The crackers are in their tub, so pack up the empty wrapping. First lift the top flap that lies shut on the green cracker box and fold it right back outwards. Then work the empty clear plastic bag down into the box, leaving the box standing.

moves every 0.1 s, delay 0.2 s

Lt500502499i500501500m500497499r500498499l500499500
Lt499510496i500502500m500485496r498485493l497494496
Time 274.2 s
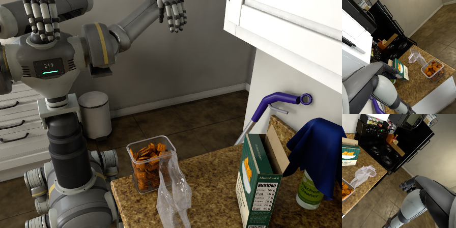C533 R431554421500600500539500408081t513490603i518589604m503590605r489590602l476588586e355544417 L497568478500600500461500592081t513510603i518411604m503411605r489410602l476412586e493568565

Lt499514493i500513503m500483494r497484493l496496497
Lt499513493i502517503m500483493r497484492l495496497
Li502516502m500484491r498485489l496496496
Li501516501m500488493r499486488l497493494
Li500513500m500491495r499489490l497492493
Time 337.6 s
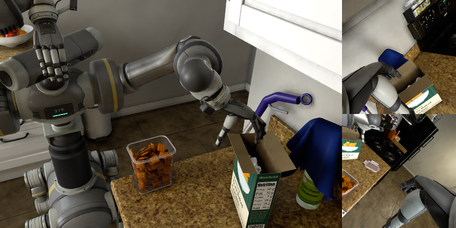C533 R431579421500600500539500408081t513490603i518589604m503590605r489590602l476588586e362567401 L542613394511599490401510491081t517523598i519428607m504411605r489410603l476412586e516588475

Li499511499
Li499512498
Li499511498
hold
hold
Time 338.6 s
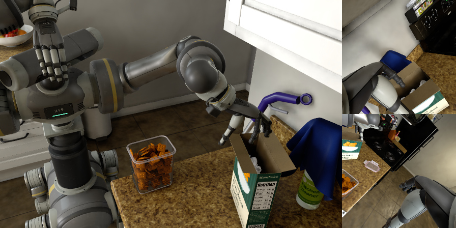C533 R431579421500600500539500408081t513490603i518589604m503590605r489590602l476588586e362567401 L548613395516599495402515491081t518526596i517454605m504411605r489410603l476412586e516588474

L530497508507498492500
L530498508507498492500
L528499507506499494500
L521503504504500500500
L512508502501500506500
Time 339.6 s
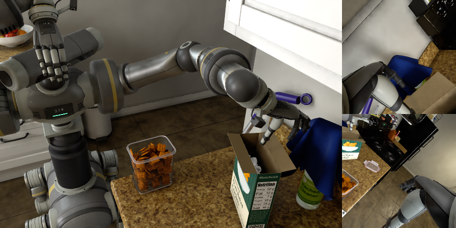C533 R431579421500600500538500408081t513490603i518589604m503590605r489590602l476588586e362567401 L573616401520597510403521492078t518523598i517454605m504411605r489410603l476412586e516591470

L499517500t500503498
L498514500
L497511500
L498506500
L499502500
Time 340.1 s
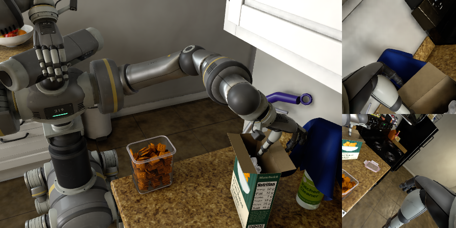C533 R431579421500600500538500408081t513490603i518589604m503590605r489590602l476588586e362567401 L573626401518598510402519492080t518526596i517454605m504411605r489410603l476412586e518595471

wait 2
L500500500t499497502i500505497
Lt498489506
Lt498485507i500505497
Li500504497
Li500504496
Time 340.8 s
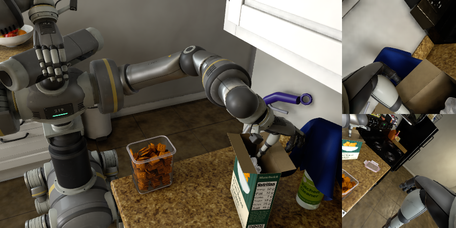C533 R431579421500600500539500408081t513490603i518589604m503590605r489590602l476588586e362567401 L572627401518598510402519492075t517523598i517459603m504411605r489410603l476412586e519595471

Lt500498501i499504497
Li499503497
hold
Li500501499
hold
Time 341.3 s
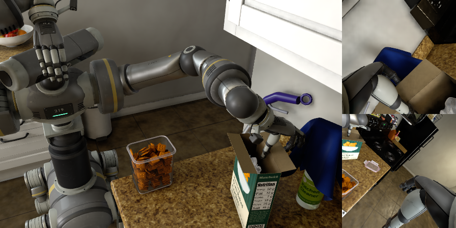C533 R431579421500600500539500408081t513490603i518589604m503590605r489590602l476588586e362567401 L572627401518598510402519492061t516511603i517465598m504411605r489410603l476412586e519595471

hold
L499497500500500496500
L498493500501500492500
L497491500501500488500
L495492500502500485500e500498504
L494493500502500483500e500498503
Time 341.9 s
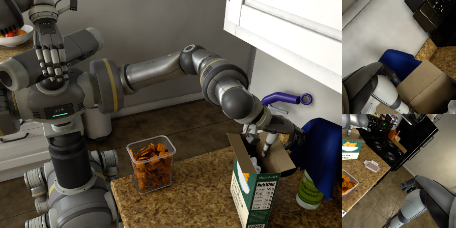C533 R431579421500600500538500408081t513490603i518589604m503590605r489590602l476588586e362567401 L572625401526596511404527492060t516511603i517465597m504411605r489410603l476412586e518594472

L493493499502500482500e499497501
L493493499502500482500e498496500
L493495499502500483500e499499500
L494496499502500483500e499500497
L495497499502500484500e498498497
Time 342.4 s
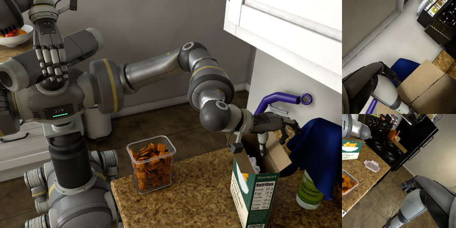C533 R431579421500600500539500408081t513490603i518589604m503590605r489590602l476588586e362567401 L569621401556582514418557493060t516511603i517465597m504411605r489410603l476412586e518593473

L495498500501500487500
L496501499501500490500
L498500499501500494500
L500499501500500499500
L503498501499500504500
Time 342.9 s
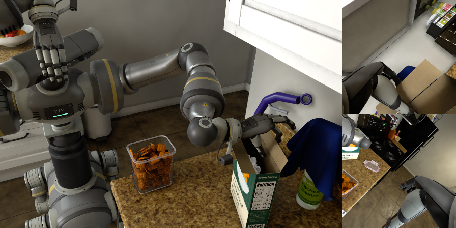C533 R431580421500600500538500408081t513490603i518589604m503590605r489590602l476588586e362567401 L567619400575565515435576495060t516511603i517465597m504411605r489410603l476412586e517592471

L506499501499500508500
L507497500499500513500
L506492501499500515500
L502487501499500510500
L499485500
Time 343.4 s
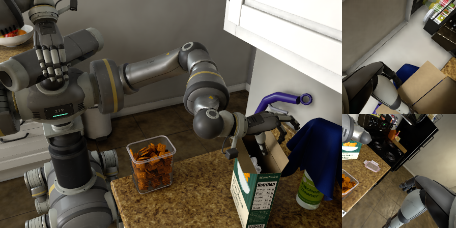C533 R431579421500600500538500408081t513490603i518589604m503590605r489590602l476588586e362567401 L569618401564575514425566494060t516511603i517465597m504411605r489410603l476412586e517592472

L495483499
L492481499
L486483499500500501500
L482488498500500503500
L487493498
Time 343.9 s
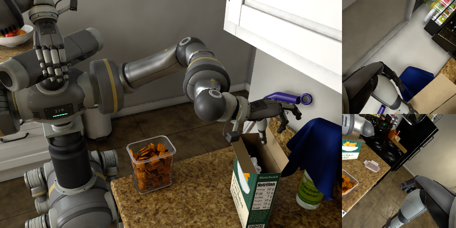C533 R431579421500600500538500408081t513490603i518589604m503590605r489590602l476588586e362567401 L567609401560579514421561493060t516511603i517465597m504411605r489410603l476412586e516589473

hold
hold
hold
L482491498t496490501i501483507m500510500r500508500l500507504
L464482496t496493501i501458509m500506500r500505500l500504502
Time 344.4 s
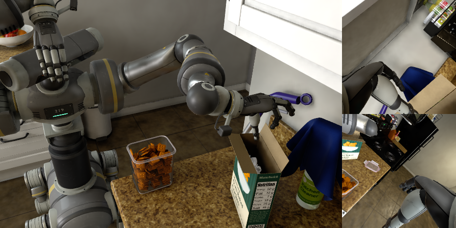C533 R431579421500600500538500408081t513490603i518589604m503590605r489590602l476588586e362567401 L562607400558580514419559494060t516511603i517465597m504411605r489410603l476412586e514586473

L457478496t497499500i501457507m500501500r500501499l500501500
L458479496t499507499i500465500m500493500r500494499l500495497
L460480495t500506499
L462482495i500491498
L476488498l499496498
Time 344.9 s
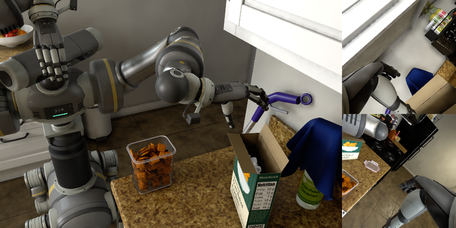C533 R431579422500600500539500408081t513490603i518589604m503590605r489590602l476588586e362567401 L543597399558580513420559493081t512509604i517416606m504413605r489411602l477417588e509580471

L492495500
hold
hold
hold
L500500500
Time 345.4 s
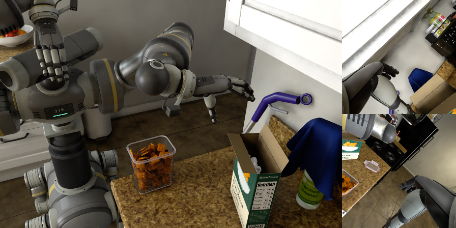C533 R431579421500600500538500408081t513490603i518589604m503590605r489590602l476588586e362567401 L535593398558581514419559493081t513510603i517412605m504411605r489410602l476412586e505576469

hold
hold
hold
hold
hold
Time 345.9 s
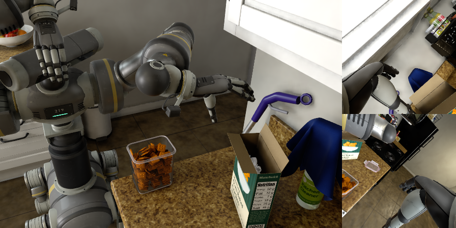C533 R431579421500600500538500408081t513490603i518589604m503590605r489590602l476588586e362567401 L535593398558580514419559493081t513510603i517412605m504411605r489410602l476412586e505576469

hold
hold
hold
hold
hold
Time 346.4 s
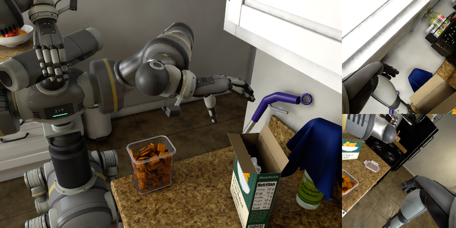C533 R431579421500600500539500408081t513490603i518589604m503590605r489590602l476588586e362567401 L535593398558580514419559493081t513510603i517412605m504411605r489410602l476412586e505576469

done
